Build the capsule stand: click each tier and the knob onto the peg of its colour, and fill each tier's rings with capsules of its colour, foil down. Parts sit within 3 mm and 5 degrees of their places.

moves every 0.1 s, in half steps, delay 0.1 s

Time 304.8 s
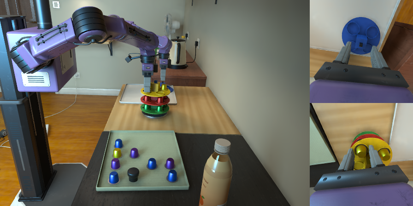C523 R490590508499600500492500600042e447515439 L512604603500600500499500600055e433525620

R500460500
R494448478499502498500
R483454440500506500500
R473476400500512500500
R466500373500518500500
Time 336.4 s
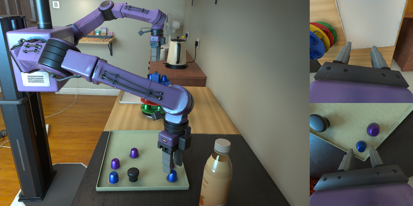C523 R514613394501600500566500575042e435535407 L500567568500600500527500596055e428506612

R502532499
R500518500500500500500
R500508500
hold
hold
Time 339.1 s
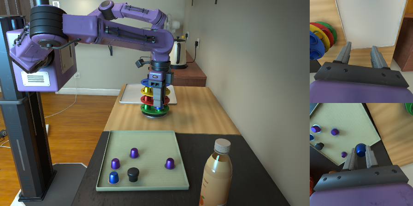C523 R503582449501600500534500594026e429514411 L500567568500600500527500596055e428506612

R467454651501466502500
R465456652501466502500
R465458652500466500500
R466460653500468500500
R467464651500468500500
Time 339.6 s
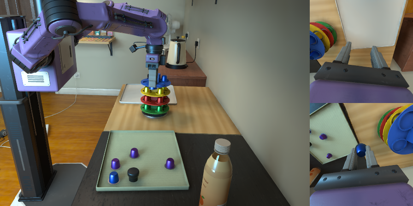C523 R497573478500600500512500599026e434507422 L500567568500600500527500596055e428506612

R469470647501470502500
R471480627503476501500
R477490602503482501500
R484498566
hold
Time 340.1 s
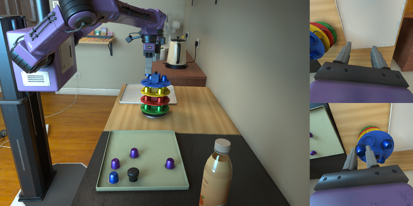C523 R491568503500600500494500600026e440503437 L500567569500600500527500596055e428506612

hold
hold
hold
hold
R500522500
R502544499
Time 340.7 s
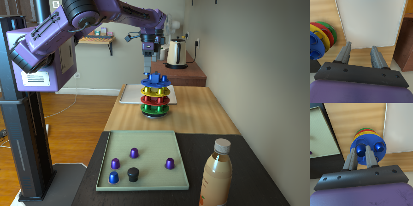C523 R490568508500600500492500600026e441504440 L500567568500600500527500596055e428506612

R502558499
R502558499
R500546500
R498536501
R500522500
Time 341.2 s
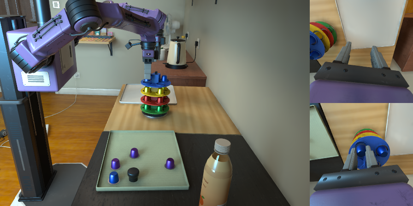C523 R490577508500600500492500600026e443507439 L500567568500600500527500596055e428506612

hold
hold
hold
R500502500499500498516
hold
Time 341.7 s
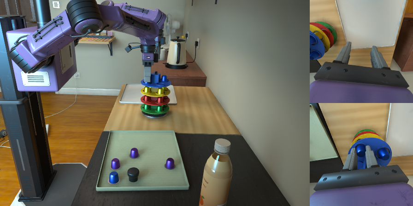C523 R490579508500600500492500600026e444508439 L499567568500600500527500596055e428506612

hold
hold
R499494498
R499472498
R497450488
R492452451
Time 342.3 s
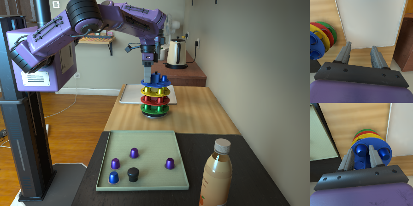C523 R490579508500600500492500600042e444508439 L500567568500600500527500596055e428506612

R484470407500504500500e457484428
R477500372501508502500e446498399
R474520352501516502500
R473534346499520503500
R472540344498524501500
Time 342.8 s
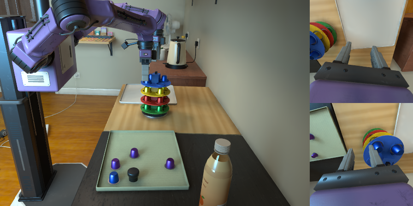C523 R488574492501600501495500600042e436505427 L500567568500600500527500596055e428506612

R471546347498526501500
R471548347498526501500
R471550347498528501500
R473552346498528501500
R471554347498530501500
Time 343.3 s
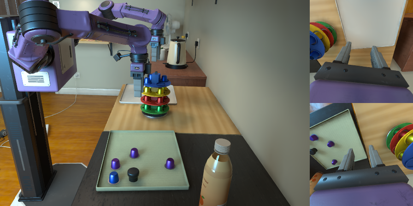C523 R483582463500600500511500599042e423513406 L500567568500600500527500596055e428506612

R471554347498530501500
R471556347498530501500
R472558349498528501500e415620439
R473560350498528501500e415644448
R473562353498528501500e420658464
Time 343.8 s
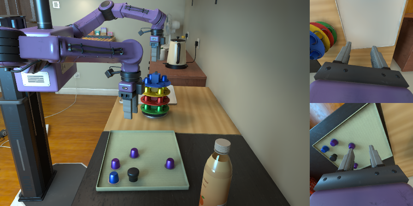C523 R478591435500600501530499595042e406528392 L500567568500600500527500596055e428506612

R474562355498528501500e425642480
R473560358498528501500e432608492
R474562359498526501500e440562497
R472562360497526502500e449518496
R476558374497522502500e460494496
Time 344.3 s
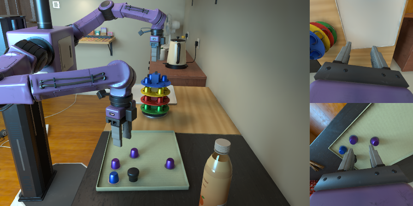C523 R474602409501600501545499589042e392553387 L500567568500600500527500596055e428506612

R479552396497516502500e470488497
R487538428497510499500e480490498
R491522458497506499500
R496510481
hold
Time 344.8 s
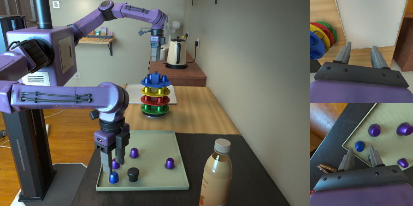C523 R470612391500600500554500584042e387552386 L500567568500600500527500596055e428506612

hold
hold
R500518500
R500534500
R500544500
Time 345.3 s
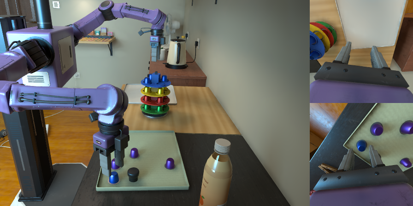C523 R470613390500600500555500584042e386552386 L500567568500600500527500596055e428506612

R500544500
R500532500
R500518500
hold
hold
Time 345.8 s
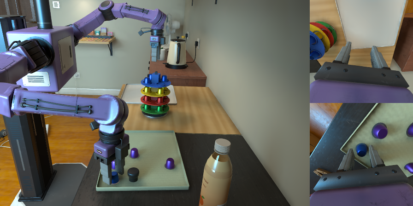C523 R470619390500600500555500584042e387552386 L500567568500600500527500596055e428506612

hold
R500500500500500500482
hold
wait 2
R501486506
R506462517
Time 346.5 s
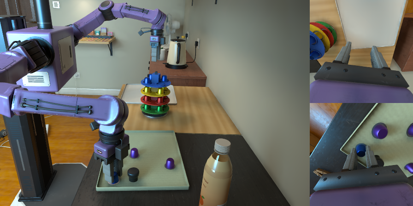C523 R470619390500600500555500584026e387552386 L500567568500600500527500596055e428506612

R513436541
R522416571
R531408598
R538410617
R539416628
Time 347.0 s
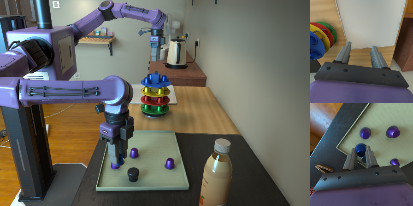C523 R474607400500600500555500583026e390550386 L499567568500600500527500596055e428506612

R541422634
R541428639
R542432640
R543434642
R544436644
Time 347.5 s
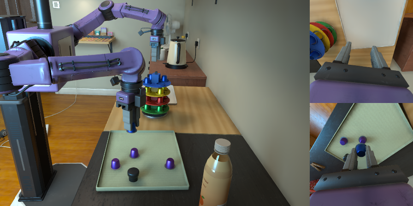C523 R481593425500600499555501583026e404541389 L500567568500600500527500596055e428506612

R545440645
R545442645
R546444647
R546446647e597456580
R546448647
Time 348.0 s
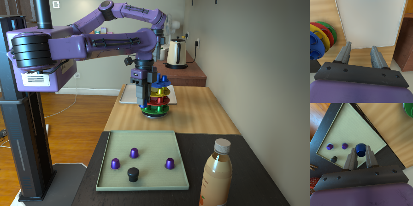C523 R490582452500600499555501583026e422529399 L500567568500600500527500596055e428506612

R547452649
R547452649
R548454651
R546456650
R546460647
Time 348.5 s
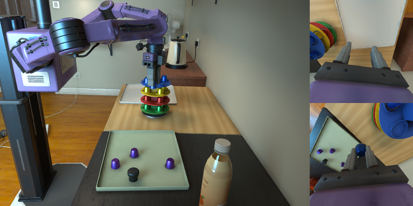C523 R498573479500600499555501583026e439521417 L500567568500600500527500596055e428506612

R542470636
R537480613
R526490582
R517496548
hold
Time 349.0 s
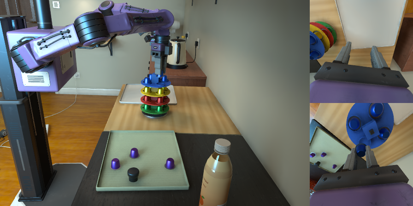C523 R505568502499600499555501583026e449518439 L500567569500600500527500596055e428506612

hold
R503500501502500499500
hold
hold
R500522500
R502544499
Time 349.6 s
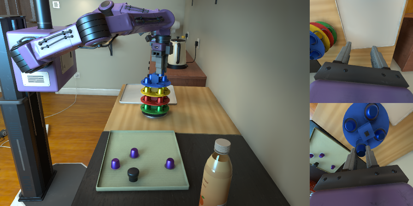C523 R506568503500600500555500584026e450518441 L500567568500600500527500596055e428506612

R502558499
R502556499
R500546500
R498534501
R498522501
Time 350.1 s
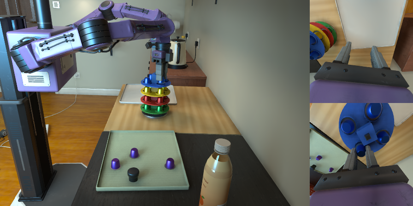C523 R506576503500600500555500583026e451522440 L500567568500600500527500596055e428506612

hold
hold
hold
R500502500500500500528
hold
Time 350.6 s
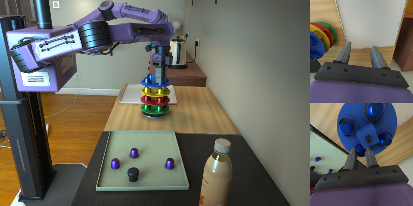C523 R506579503500600500555500583026e451523440 L499567568500600500527500596055e428506612

hold
hold
R499494498
R499472498
R498450492
R491444458
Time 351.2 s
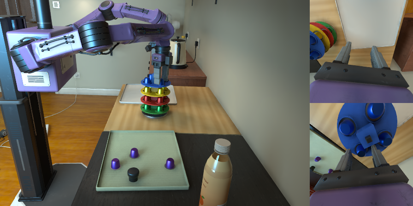C523 R506579503500600500555500583054e451523440 L500567568500600500527500596055e428506612

R484454419
R477482381
R474506359e450514385
R472526351500498500500e443524382
R470538353
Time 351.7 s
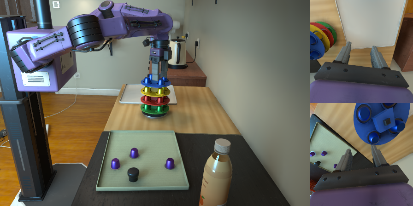C523 R504572489501600500555500584054e445520428 L500567568500600500527500596055e428506612

R470544353
R470548353498496501500
R470552353
R471554354
R471556354499496503500
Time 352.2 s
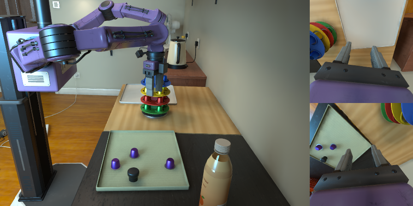C523 R498579462501600500553499584054e433526408 L500567568500600500527500596055e428506612

R470556357
R470556357
R470558357500498500500
R470560357500496500500
R471562359
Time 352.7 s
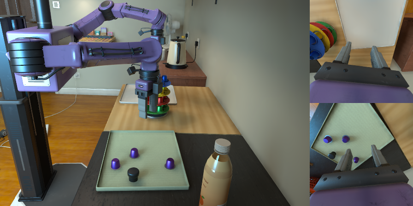C523 R493590435500600500552500585054e419533396 L500567568500600500527500596055e428506612

R471564359
R472564360497498499500
R473566362497498499500
R474566371
R478562390498498501500
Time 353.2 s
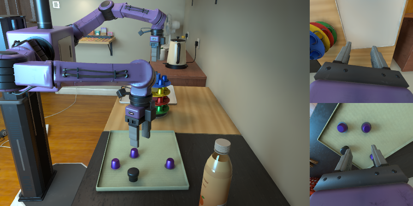C523 R488602408500600501550499586054e406540390 L500567568500600500527500596055e428506612

R482552415
R489536446500498500500
hold
hold
hold
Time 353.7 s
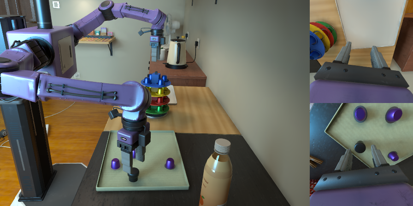C523 R485611393500600501549500587054e402544388 L500567568500600500527500596055e428506612

hold
hold
R500516500
R498534501
R497546499
R497546499
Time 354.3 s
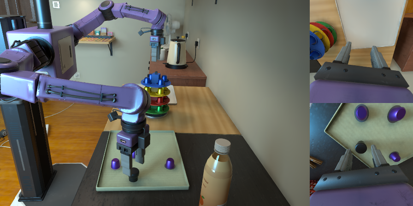C523 R485613392500600500549500587054e402544388 L500567568500600500527500596055e428506612

R499532498
hold
hold
hold
hold
